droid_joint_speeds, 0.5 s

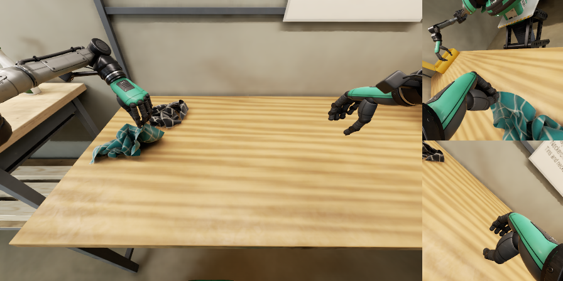R joints 37 89 -18 116 78 -62 25, 503 -370 1017, 8 1 -100, 99 8 8, 45, tips 15 17 124, 21 77 125, 4 77 125, -13 77 122, -28 80 109. L joints 105 32 -104 41 139 -104 -111, 566 238 972, -4 -6 -100, 56 83 -7, 0, tips 15 -46 124, 23 -52 126, 4 -45 124, -13 -47 122, -27 -49 110. Torso joints 225. Base. Head 0 35. Camera 152 0 1281, 73 0 -69, 0 -100 0

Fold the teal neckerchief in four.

[0.00, 0.00, 0.00, 0.00, 0.00, 0.00, 0.00, 0.53, 0.000, 0.000, 0.000, 0.000, 0.000, 0.000, 0.000, 0.000, 0.000, 0.000, 0.000, 0.000, 0.000, 0.000, 0.000, 0.13, 0.28, 0.15, 0.26, 0.11, 0.23, 0.55, 1.00, 0.000, 0.000, 0.000, 0.000, 0.000, 0.000, 0.000, 0.000, 0.000, 0.000, 0.000, 0.000, 0.000, 0.000, 0.000, 0.000, 0.000, 0.000, 0.000, 0.00, 0.00]
